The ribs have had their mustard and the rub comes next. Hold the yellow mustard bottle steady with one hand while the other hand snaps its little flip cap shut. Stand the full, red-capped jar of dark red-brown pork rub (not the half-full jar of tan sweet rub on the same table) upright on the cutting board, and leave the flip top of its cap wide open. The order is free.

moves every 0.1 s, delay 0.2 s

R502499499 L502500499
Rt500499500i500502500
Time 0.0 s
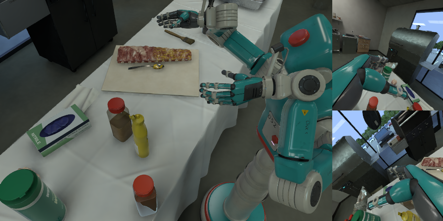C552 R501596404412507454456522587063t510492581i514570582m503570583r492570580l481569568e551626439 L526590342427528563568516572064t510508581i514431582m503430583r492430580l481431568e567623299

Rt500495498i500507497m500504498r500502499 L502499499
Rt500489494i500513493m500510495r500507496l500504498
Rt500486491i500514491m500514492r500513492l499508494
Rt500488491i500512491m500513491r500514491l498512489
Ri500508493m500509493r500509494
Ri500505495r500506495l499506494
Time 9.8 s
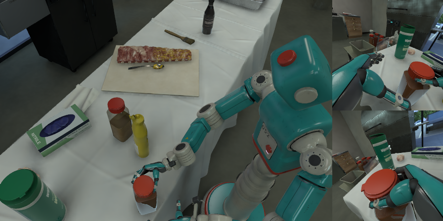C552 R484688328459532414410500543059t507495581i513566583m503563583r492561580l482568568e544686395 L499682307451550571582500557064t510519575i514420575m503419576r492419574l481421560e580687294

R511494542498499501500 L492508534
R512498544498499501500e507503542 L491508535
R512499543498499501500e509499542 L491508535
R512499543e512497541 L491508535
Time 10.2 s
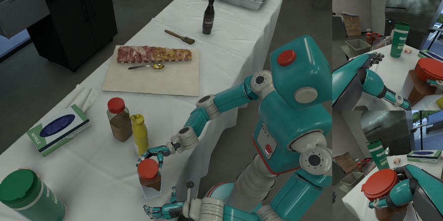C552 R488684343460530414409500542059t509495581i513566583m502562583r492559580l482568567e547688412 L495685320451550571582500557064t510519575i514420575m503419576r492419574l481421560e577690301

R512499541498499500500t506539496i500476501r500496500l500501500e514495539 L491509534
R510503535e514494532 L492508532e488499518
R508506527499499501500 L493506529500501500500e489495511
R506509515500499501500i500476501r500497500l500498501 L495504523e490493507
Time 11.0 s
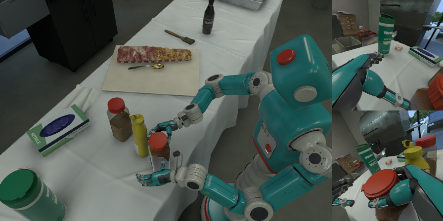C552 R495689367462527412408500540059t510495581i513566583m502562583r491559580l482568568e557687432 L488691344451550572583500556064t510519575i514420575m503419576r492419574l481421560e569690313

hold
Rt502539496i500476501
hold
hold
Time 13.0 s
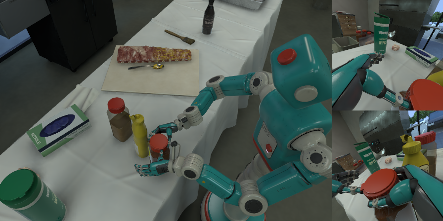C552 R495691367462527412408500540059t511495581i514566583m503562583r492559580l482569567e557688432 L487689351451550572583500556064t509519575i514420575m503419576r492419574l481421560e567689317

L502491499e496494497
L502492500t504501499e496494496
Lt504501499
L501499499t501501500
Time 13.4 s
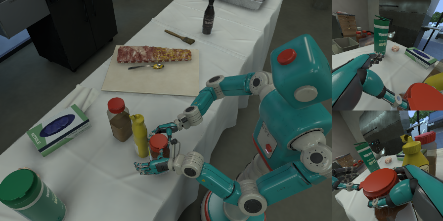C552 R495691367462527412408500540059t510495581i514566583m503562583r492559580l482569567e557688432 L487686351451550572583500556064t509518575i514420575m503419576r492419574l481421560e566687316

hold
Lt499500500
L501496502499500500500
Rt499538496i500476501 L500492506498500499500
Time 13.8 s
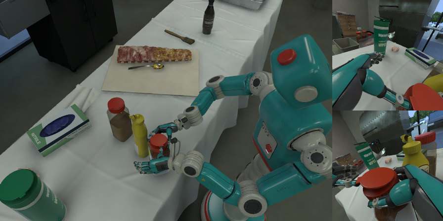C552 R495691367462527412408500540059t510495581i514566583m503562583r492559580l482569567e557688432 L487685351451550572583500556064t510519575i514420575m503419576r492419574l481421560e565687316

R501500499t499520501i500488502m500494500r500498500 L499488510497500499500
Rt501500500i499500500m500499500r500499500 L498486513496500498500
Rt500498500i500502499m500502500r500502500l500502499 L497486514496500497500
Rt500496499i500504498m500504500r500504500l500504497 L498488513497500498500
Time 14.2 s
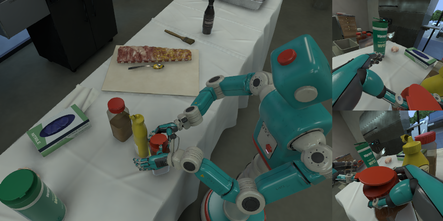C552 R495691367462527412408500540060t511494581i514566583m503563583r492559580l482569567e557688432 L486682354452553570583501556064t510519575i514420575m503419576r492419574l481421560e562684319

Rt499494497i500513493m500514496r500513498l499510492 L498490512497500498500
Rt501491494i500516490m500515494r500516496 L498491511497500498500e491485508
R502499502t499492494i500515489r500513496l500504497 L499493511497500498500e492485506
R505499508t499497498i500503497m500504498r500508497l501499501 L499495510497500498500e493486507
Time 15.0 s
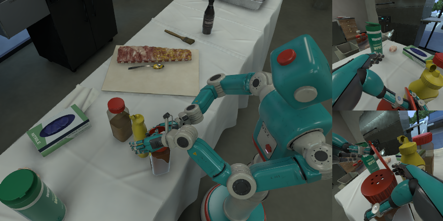C552 R497691371462527412408500540063t510482576i514580576m503579578r492579576l481577561e561686437 L483676365456563564583501556064t510519575i514420575m503419576r492419574l481421560e556673326

R512499520 L499501510497500498500e496488512
R510499515 L499502510496500498500e496488513
R507499509 L499504509496500497500e497488513
L499504508496500497500e498488514
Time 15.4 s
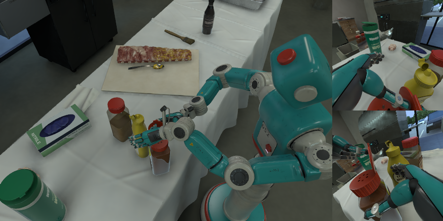C552 R502691380461527412408500540063t510483577i514579577m503579578r492579576l482577561e567681445 L482677370459568561583500556064t510519575i514420575m503419576r492419574l481421560e554668330

L499505508497500498500e498488515
L500505507497500498500e499489515
L501504505497500498500e500491513
hold
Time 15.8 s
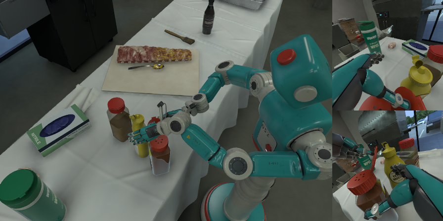C552 R503691382461527412408500540063t510483577i514579577m503579578r492579576l482577561e568680446 L480679373462573557583500556064t510519575i514420575m503419576r492419574l481421560e554664335

hold
hold
hold
hold
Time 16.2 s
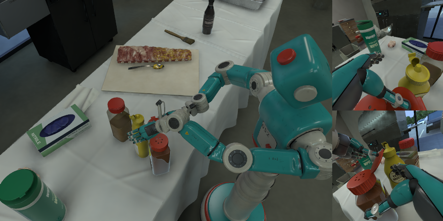C552 R503691382461527412408500540063t510483577i514579577m503579578r492579576l482577561e567680446 L480680375463575555583500556064t510519575i514420575m503419576r492419574l481421560e554663337

R502499499 L504499499
hold
L504499498
R502500499
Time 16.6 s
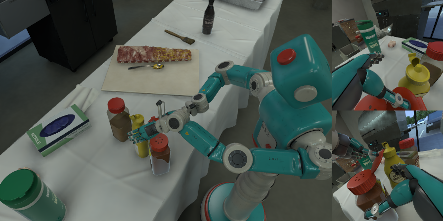C552 R503691382461527412408500540063t510483577i514579577m503579578r492579576l482577561e567680446 L480680375463575555583500556064t510519575i514420575m503419576r492419574l481421560e554663336

hold
hold
R503499497500505500500 L505496494
R505498495500510499500r500501499 L506491488e498496486
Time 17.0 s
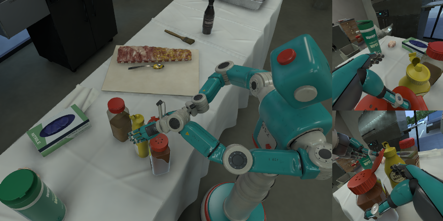C552 R503691382461527412408500540063t510483577i514579577m503579578r492579576l482577561e567681445 L480680374463575555583500556064t510519575i514420575m503419576r492419574l481421560e554663336

R506498492500513499500 L508484481e498492477
R506498491501516500500t500499499i500501499m500501499 L508477479e499485475
R507498490501518500500 L507467484e498475484
R507498490500519499500l500501499 L505458492e499466495
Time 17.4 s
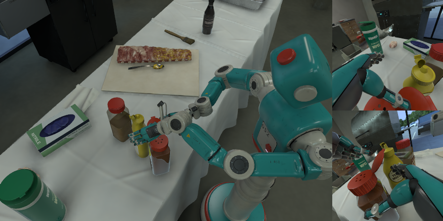C552 R504690380449528419415501553063t510483577i514579577m503579578r492580575l482577561e567688440 L482675369463575555583500556064t510519575i514420575m503419576r492419574l481421560e553660327

R507497490500519499500 L504457497e500464502
R506498490501519499500e494520465 L503461499e503467507
R506498490501519500500e493517464 L502471500e503477508
R506498490501519500500i500501500m500501500r500501499e494514463 L502481499e502486508
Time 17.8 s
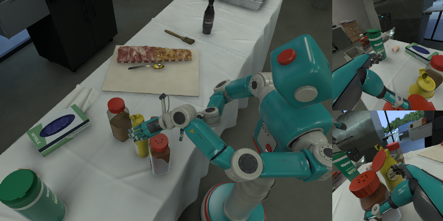C552 R506690376429529436433501575063t510482576i514580576m503580577r492580575l481578560e566698426 L483659366463575555583500556064t510519575i514420575m503419576r492419574l481421560e553646326

R506498489500519499500e495510462 L502490499
R506498489500519499500t500499499m500501499l500501499e496508461
R506498489501519500500e501507459
R506498489501519500500t500499499i500500499r500501500e503504460
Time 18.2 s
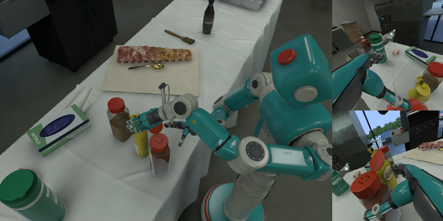C552 R507689372414530459457501590063t510482576i514581576m503581577r492581574l481578560e564703410 L483652366463575555583500556064t510519575i514420575m503419576r492419574l481421560e554642328

R506497489501519499500
R506497490500518499500i500501499
R505498491500517500500m500501500
R504498491500516500500
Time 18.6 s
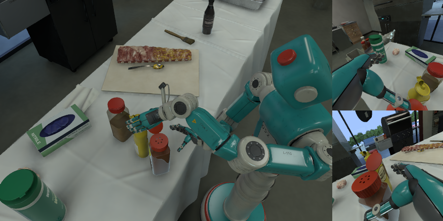C552 R509688369406532485484501599063t510481575i514581575m503581576r492582574l481579559e564703395 L483652366463575555583500556064t510519575i514420575m503419576r492419574l481421560e554642328

R504498492500514499500
R504499494501511499500
R503499497501506500500
hold
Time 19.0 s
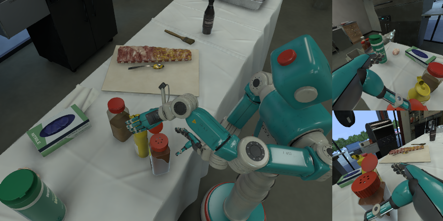C552 R510688365406533506506500600063t510481575i514582575m503582576r492582574l481579559e563700385 L483652366463575555583500556064t510519575i514420575m503419576r492419574l481421560e554642328

hold
hold
hold
R500499501 L502500500
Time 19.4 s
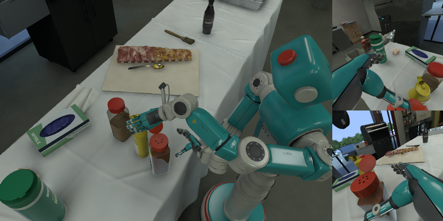C552 R511688365406533509510500600063t510481575i514582575m503582576r492582574l481579559e563700384 L483652366463575555583500556064t510519575i514420575m503419576r492419574l481421560e554642327

hold
hold
R501500501 L502500500
hold
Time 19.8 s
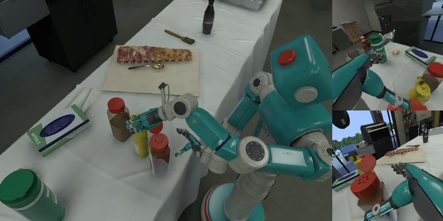C552 R510688365406533509510500600063t510481575i514582575m503582576r492582574l481579559e563700385 L483652366463575555583500556064t510519575i514420575m503419576r492419574l481421560e554642328

hold
R495501501
R488503501t500501500i500499500m500498500r500499500e490495502
R482505502t500500501i500499500m500499500e485492504
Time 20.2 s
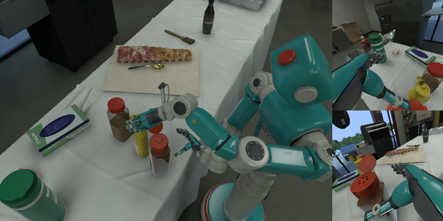C552 R510688365406533509510500600063t510481575i514582575m503582576r492582574l481579559e563700385 L483652366463575555583500556064t510519575i514420575m503419576r492419574l481421560e554642328

R479505503499500500500t500502502i500497502m500497502r500497501l500498502e483491504
R480504503t500507504i500497502m500498501e484490503
R484502502t500501500i500498502m500496502r500497502l500497503e486490502
R487500502t500502501m500499500r500498502e490491501
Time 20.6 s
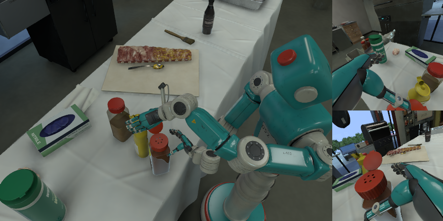C552 R502691366406533509510500600063t510482576i514579576m503580577r492580574l481578560e557696387 L482652366463575555583500556064t510519575i514420575m503419576r492419574l481421560e554642328

R490500501t500510503i500495502m500497501e493494498
R495499501t500499500i500498501m500499501
Rt500503501i500497501
R501499500t501516503i500491503m500495501
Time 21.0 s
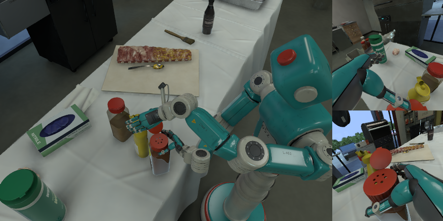C552 R496691367406533509510501600063t510489579i514576578m503577578r492578576l481576563e554694387 L482652366463575555583500556064t510519575i514420575m503419576r492419574l481421560e554642328

Rt501523504i500488504m500493501r500494503l500495504
Rt502531501i500484504m500491502l500494504
Rt502530498i500485502m500493502l500494504
Rt501533496i500480503m500489503r500495502l500493505
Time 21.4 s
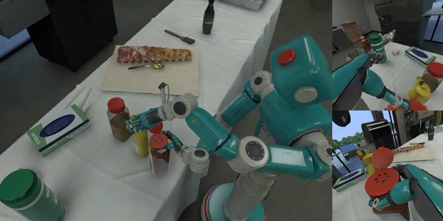C552 R496691367406533509509501600060t511499582i514568581m503571579r492574578l481575563e554694387 L483652366463575555583500556064t510519575i514420575m503419576r492419574l481421560e554642328

Rt501535494i500477503r500494501l499493505
Rt501538494i500474503m500487502r500492501l498492505
Rt502539494m500489501l498494504
Rt502540494l497495503
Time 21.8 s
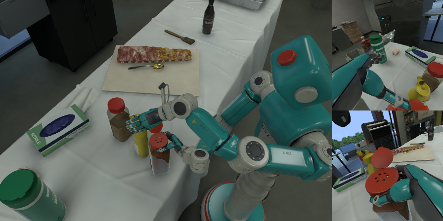C552 R496691367406533509509500600057t511500582i514568582m503567582r492567580l483571566e554694387 L483652366463575555583500556064t510519575i514420575m503419576r492419574l481421560e554642328

Rt502542493l497496502
hold
Rt503542494i499476502m500491501l496498501
hold
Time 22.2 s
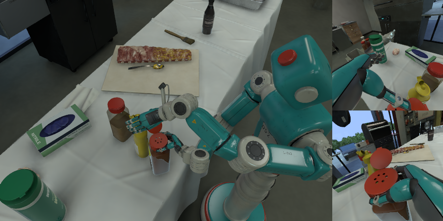C552 R496691367406533509510500600058t510499583i514567583m503566583r492563580l483570567e554694387 L483652366463575555583500556064t510519575i514420575m503419576r492419574l481421560e554642328

hold
R500492501t503543493l496499501
R501483503
R508477511500501501500i501474502l497501500e500500503
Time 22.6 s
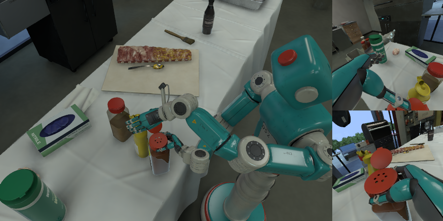C552 R496691367406533509510500600059t510498583i513568582m503567583r492563580l483569567e553694387 L483652366463575555583500556064t510519575i514420575m503419576r492419574l481421560e554642328

R516477521500502501500t506542493m502490500r500494500l497500500e507508507
R522483532500503501500e514515512
R523490540500504501500e521519514
R519495546501506501500l497501499e520517518
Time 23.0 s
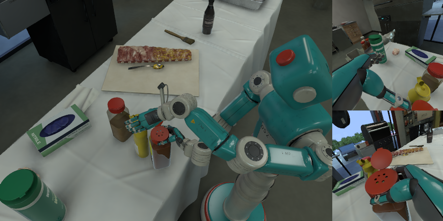C552 R499683373406533510511501599059t509499583i513568582m502567583r492563580l481570567e556697390 L482652366463575555583500556064t510519575i514420575m503419576r492419574l481421560e554642328

R514497548501506501500
R510498548501506502500
R508497548500505502500t506542493r501495501l496502499
R507497548500505501500e512505524
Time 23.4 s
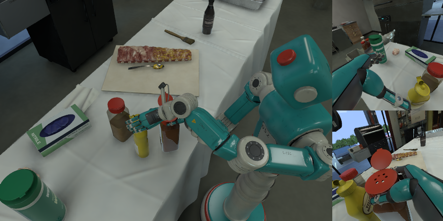C552 R506681393407532517518500598059t509499583i513568582m502567583r491563580l481569567e564703400 L482652366463575555583500556064t510519575i514420575m503419576r492419574l481421560e554642328

R506497549500506501500i501473502r501494501e515505516
R505498549501506501500e514504514
R505498548501505501500e510501519
R504497548500505500500e507498524
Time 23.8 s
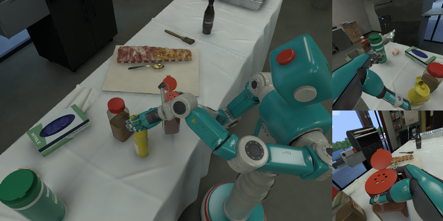C552 R509681414408530525526501597059t510499583i513568582m502567583r492563581l481571566e570705409 L482652366463575555583500556064t510519575i514420575m503419576r492419574l481421560e554642328

R504497549500506500500e506496524
R504497549500506501500e507495523
R504497549500505501500m500491500r500495501e507495522
R504497549501505501500e505494520
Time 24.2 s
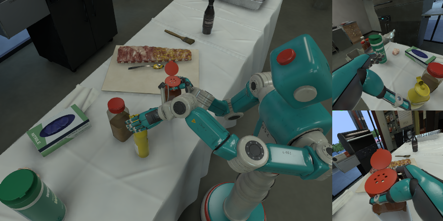C552 R510681435410530532533500594059t510499583i513568582m503567583r492563581l479572565e575704420 L482652366463575555583500556064t510519575i514420575m503419576r492419574l481421560e554642328

R503497549501506501500t506542492m500491499l501500500e503493519
R501497549500506501500e500491518
R500497549500505501500e497490517
R497497548500505501500e493488516
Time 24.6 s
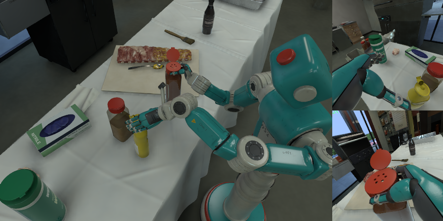C552 R511680456412529539540500592058t510499583i514568582m502567583r492563581l478573565e577701428 L482652366463575555583500556064t510519575i514420575m503419576r492419574l481421560e554642327

R494498547500505501500e488486516
R489498546500505501500r500496501l502499501e483484515
R486499542500505501500e480482513
R489504530500504500500
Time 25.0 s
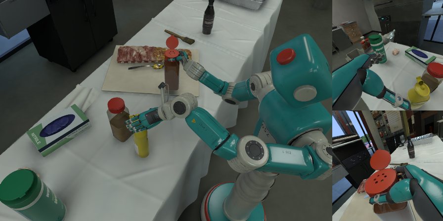C552 R509680477415528545546500589058t511499583i514568582m502567583r492563581l479573565e574696434 L482652366463575555583500556064t510519575i514420575m503419576r492419574l481421560e554642327

R494510518
R498513508
R501512502
R502511499
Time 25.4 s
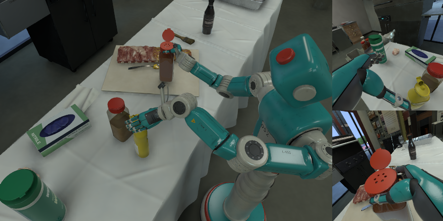C552 R504683489417528548550500587058t510499583i514568582m502567583r492563582l480573565e570693436 L482652366463575555583500556064t510519575i514420575m503419576r492419574l481421560e554642327

R502509498
R502504499
R502501499
Rt503542493i499474502
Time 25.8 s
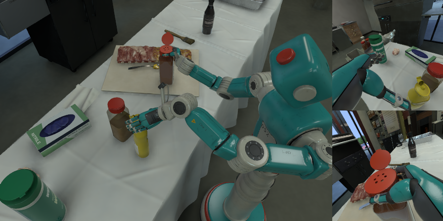C552 R504688489417527548550500586058t511499583i514568582m502567583r492563582l481573565e570694435 L482652366463575555583500556064t510519575i514420575m503419576r492419574l481421560e554642327

hold
R501498500
hold
hold
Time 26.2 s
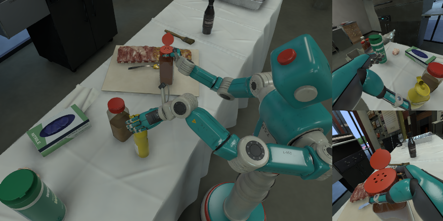C552 R504688489417528548550500586059t511499583i514568582m503567583r492563582l481573565e570694435 L483652366463575555583500556064t510519575i514420575m503419576r492419574l481421560e554642328

R502499499
R502500499t503537495i499478502m500493500r500497500l501499501
R501500499t501516501i500491502m500497500r500499500l501500500
Rt500499500i500501500m500501500r500501500l500501500
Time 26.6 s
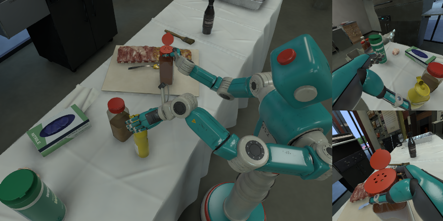C552 R504688489417528548550500586059t511499583i514568582m503567583r492563582l481573565e570694435 L482652366463575555583500556064t510519575i514420575m503419576r492419574l481421560e554642328

R500500500t500497499i500502499m500503500r500503500
Rt500497499i500503498m500505499r500505499l499504497
Rt500491496i500512492m500512494r500515493l498510489
Rt500484491i500514490m500511494
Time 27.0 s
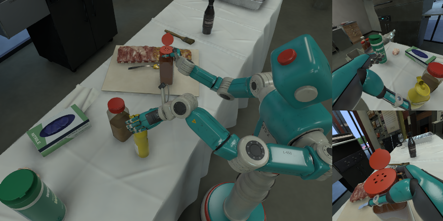C552 R504688489417528548550500586063t511495582i514571582m503569583r492565581l481573565e570694435 L483652366463575555583500556064t510519575i514420575m503419576r492419574l481421560e554642328

Rt499487492i500511490m500508494l500503497
Rt498494496i500503496r500505497
Rt499499499i500499500m500502499
Ri500498502m500501500l501499501
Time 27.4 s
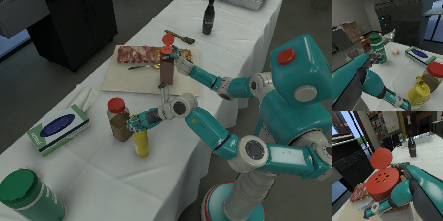C552 R504688489417528548550500586063t510480574i514583573m503581576r492579575l480580558e570694435 L482652366463575555583500556064t510519575i514420575m503419576r492419574l481421560e554642328

hold
Ri500499501
hold
hold
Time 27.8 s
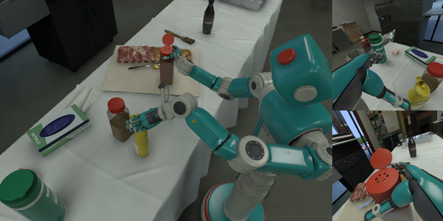C552 R504688489417528548550500586063t510480574i514582574m503582575r492581574l481579559e570694435 L482652366463575555583500556064t510519575i514420575m503419576r492419574l481421560e554642328

hold
R503499499
R508498496 L503505500503500502500
R515498491 L504512501506501504500t500499501i500501501m500501501r500501501l500501501e500508488
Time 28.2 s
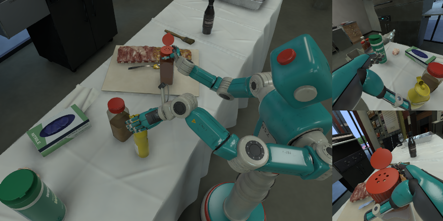C552 R504688489417528548550500586063t510480574i514581574m503582575r492581574l481579559e570694435 L482652366463575555583500556064t510519575i514420575m503419576r492419574l481421560e554642328

R523499486 L505518502509502506500t500495503i500502501e500514482
R529499483 L506522503512502507500t500499501m500501501r500502501l501501501e499520482
R528497479501499500500 L507525504513503508500t500494503i500503502m500502501e499524485
R523495474502496498500 L506526504512503508500t500501499i500501501l500501501
